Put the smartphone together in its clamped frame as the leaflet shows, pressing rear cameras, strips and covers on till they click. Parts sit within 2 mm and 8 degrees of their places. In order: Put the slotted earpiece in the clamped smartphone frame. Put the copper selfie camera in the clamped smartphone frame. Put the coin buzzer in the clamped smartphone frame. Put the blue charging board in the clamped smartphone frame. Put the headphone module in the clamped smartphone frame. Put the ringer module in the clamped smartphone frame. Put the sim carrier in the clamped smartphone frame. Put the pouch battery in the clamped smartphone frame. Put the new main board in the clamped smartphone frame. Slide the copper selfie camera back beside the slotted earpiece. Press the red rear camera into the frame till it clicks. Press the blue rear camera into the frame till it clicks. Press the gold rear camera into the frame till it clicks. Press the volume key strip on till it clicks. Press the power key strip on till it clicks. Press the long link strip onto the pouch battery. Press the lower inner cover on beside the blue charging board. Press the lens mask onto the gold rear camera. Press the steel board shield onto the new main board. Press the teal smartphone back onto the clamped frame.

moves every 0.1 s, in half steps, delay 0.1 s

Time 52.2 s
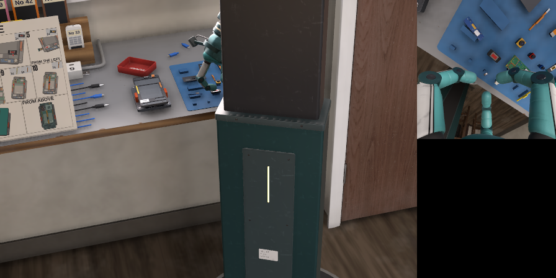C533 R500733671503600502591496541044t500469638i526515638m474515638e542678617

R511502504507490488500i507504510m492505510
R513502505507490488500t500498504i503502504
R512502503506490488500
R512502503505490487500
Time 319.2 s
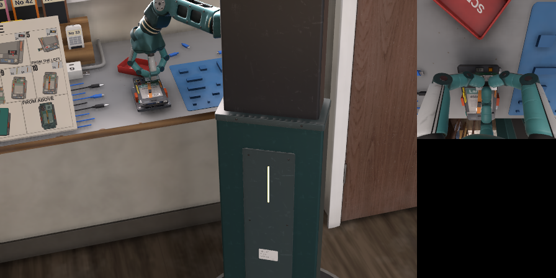C533 R449735694500600501595500470010t500487636i511506636m487507637e515672645

R500506500
R500504500
R500504500
Rt500504497i496498497m506497496
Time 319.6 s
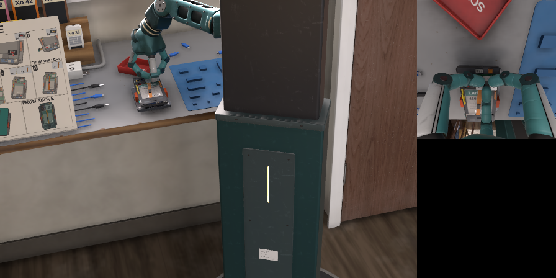C533 R449736694500600500596500471010t500487636i511506637m488507637e515672645

Rt500503498i497498498m504498497
Rt500501499i499499499m502499499
Rt500499500i501500500m499500500
Rt500498500i501501500m499501500
Ri502501500m498501500
R500498500
R500496500
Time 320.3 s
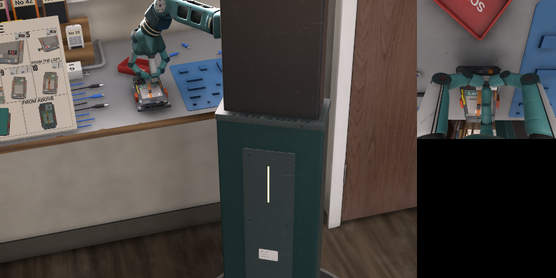C533 R449736694500600500596500471013t500485636i512507636m487508637e515672645

R500494500m501500500
R502492499t500499500m501500500
R502484499
R500476500
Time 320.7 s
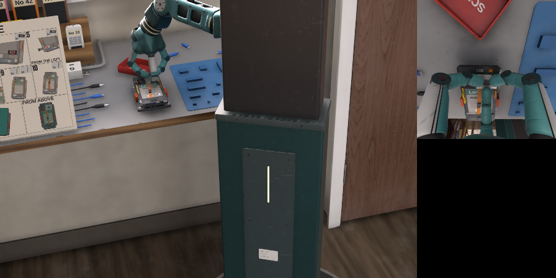C533 R449735694500600500596500471014t500485636i513508637m487508637e516672645

R500474500
R500480500
R500488500
hold
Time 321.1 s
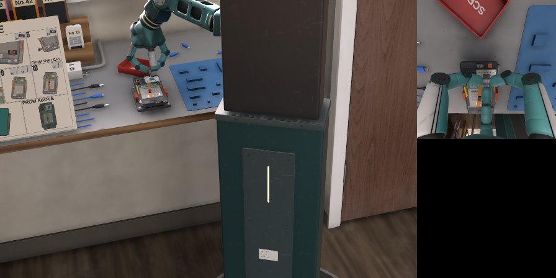C533 R450731694500600500596500471014t500484637i513508637m487508637e516672645

hold
hold
R499510498t500505500i496497500m505497500
R501520497
R501526497t500505500i496497500
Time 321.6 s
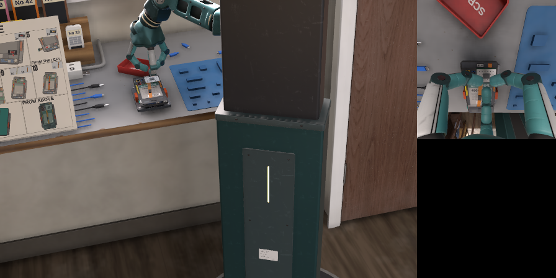C533 R449731694500600500596500471010t500487637i512507637m488507637e516672645

R501526497t500505500i495497500m505497500
R499518498t500505500i495497500m505497500
R500510500t500505500i495497500
R500510500t500502499i497498498m503498498
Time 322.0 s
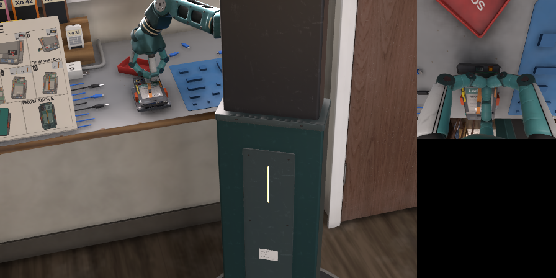C533 R449736693500600500596500471000t500492637i507504638m493504638e516672645

R502516499t500506495i491495493m509495493
R502522499t500514489i482489483m519489483
R500524500t500520482i474485472m526485472
R501522502t500520483m525485473
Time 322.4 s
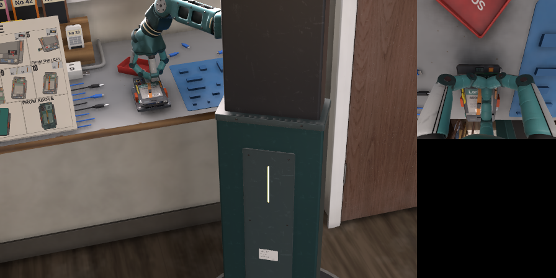C533 R449736693499600500596501471000t500493636i506503636m494504636e515672645

hold
R501512502
R501504502
R501498502
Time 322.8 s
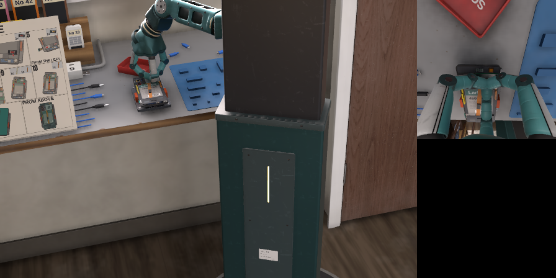C533 R449737693499600500596501471000t500494635i506503635m494503636e515672645

R501494502
hold
R502498499
R501502497
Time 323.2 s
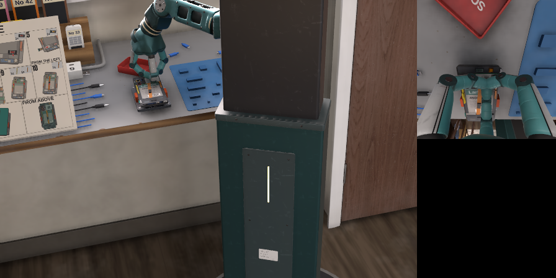C533 R449736693500600500596500471000t500494636i506503636m494503636e516672645

R500506500
hold
hold
hold
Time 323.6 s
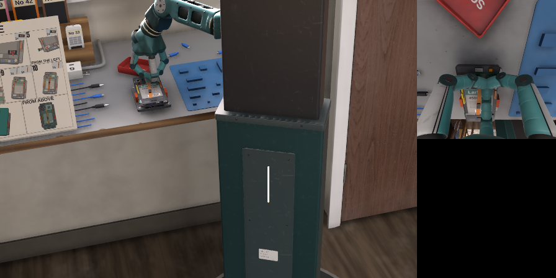C533 R450736693500600500596500471000t500494636i506503636m494503636e516672645

R500496500t500518484i476486475m524486474
R500490500t500517485i477487476m523487476
R502484499t500509490i485491484m515491484
R508482498t500495497i501500495m499500495
R520480495t500484502i513507500m487507500
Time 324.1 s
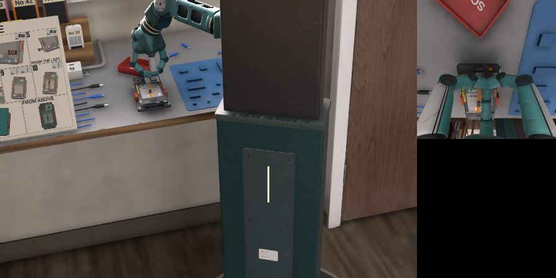C533 R450734693500600500596500471000t500494636i506503636m494503636e516672644

R529480491t500483503i514508501m486508501
R535482490t500488502i512507503m488507503
R533482491
R531486492
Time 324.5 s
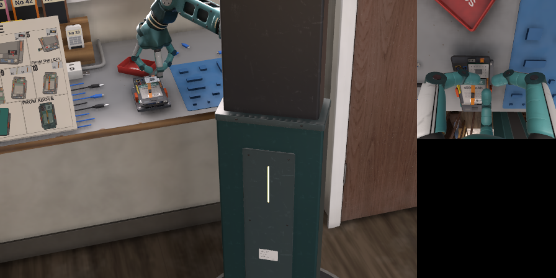C533 R455730692500600500596500471026t500478637i518510635m482510636e520674641

R525488492i501501501
R518490496
R513494496
R508496498
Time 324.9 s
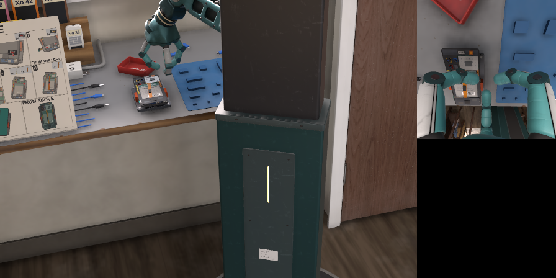C533 R461727690500600500596500471030t500477636i520512637m480511636e525675638

hold
hold
hold
R510500502t500495500i505503500m495503500
R522502505t500490502i510506502m490506502
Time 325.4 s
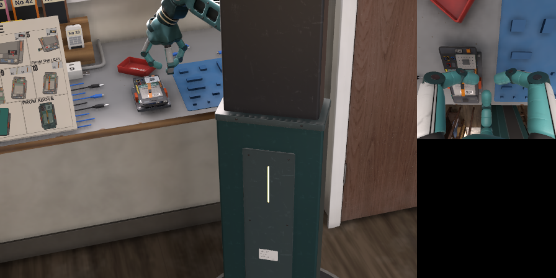C533 R461727690500600500596500471030t500477636i520512637m480511636e525676638

R536502510500498500500t500487508i514508510m486508510
R546500513t500485515i515509515m485508515
R558500514500498500500t500481514i515509513m487507512
R566502517500496500500t500480508i515509507m484509507
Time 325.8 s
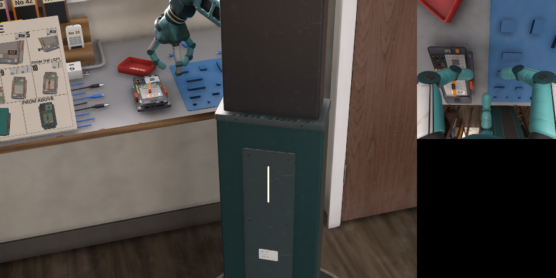C533 R468727692500600500596500472060t500463644i534519646m467519645e528676637

R573504518t500484502i512507502m487507502
R576502519500496500500
R578502518499496498500
R576502519501496497500t500499500m498501500
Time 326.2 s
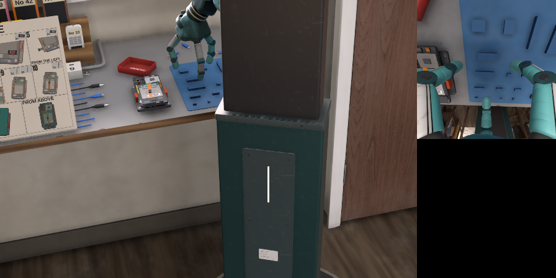C533 R483728695499600500597501474097t500442652i549528653m451528652e533677634

R578502518501496497500
R578502520500496500500
R577502521500496500500
R576502519499496498500
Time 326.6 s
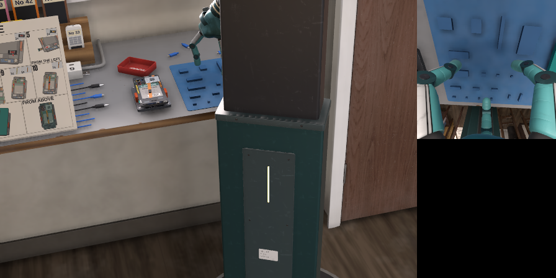C533 R501728700499600500597501477100t500441652i550529653m449529652e537678633

R578502518499496498500
R578502520
R577502521499496498500
R577502521501496497500
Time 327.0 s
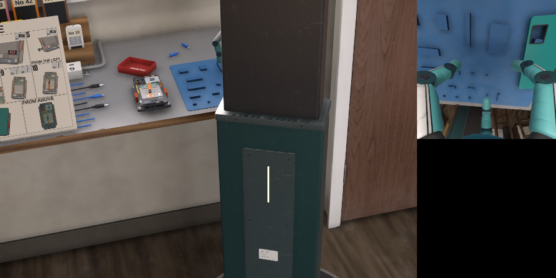C533 R516728703499600500598501480100t500441652i550529653m449529652e538677634

R575502517501496497500
R572500516
R565500515499496498500
R558502514
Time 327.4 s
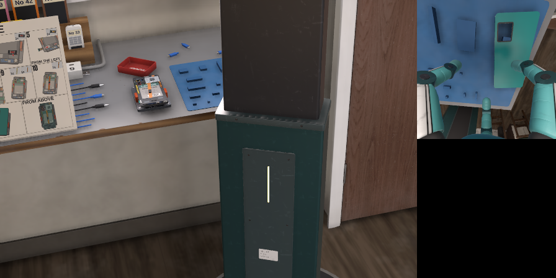C533 R533729707500600500598500482100t500441652i550529653m449529652e542676640

R548502512500498500500
R539504508500498500500
R525508506
R512512501
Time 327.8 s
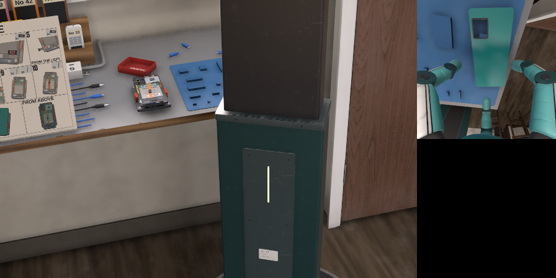C533 R543729709499600500599501485100t500441652i550529652m449529652e544676643

R503510501
hold
hold
hold
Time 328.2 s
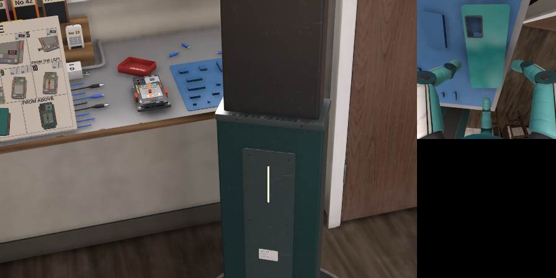C533 R544731710500600500599500485100t500441652i550529653m449529652e544676643

R498512501
R498526501499498498500
R497532499
R500528500
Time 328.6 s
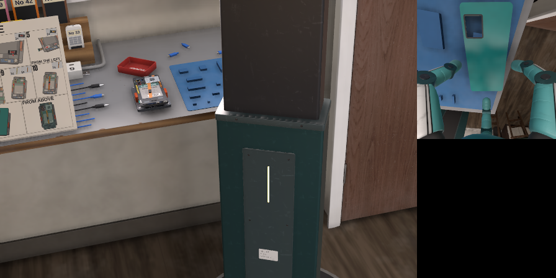C533 R543735710501600500599499485100t500441652i550529653m449529652e544676643

R500522500
R500514500
R500508500
hold
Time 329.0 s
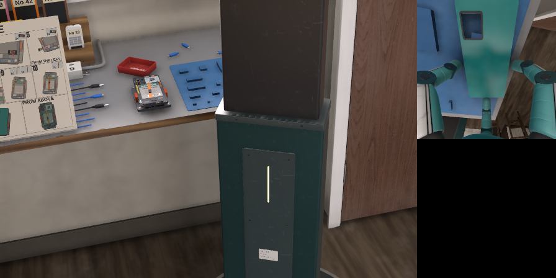C533 R543739710501600500599499485100t500441652i550529652m449529652e544676644

hold
Rt500503500i498499500m503498500
Rt500505500i496498500m505497500
Rt500505500
Rt500504500i496498500m505497500
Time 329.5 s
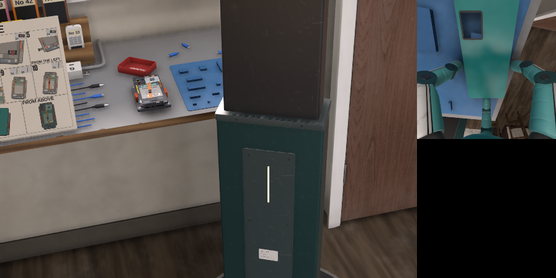C533 R544739710501600500599499485094t500445652i548528652m452527652e544676644

Rt500504500i496498500m505497500
Rt500504500i496498500
Rt500505500i496498500m500500501
Rt500504500i495497500m505497500
Rt500510499i486492498m514492498
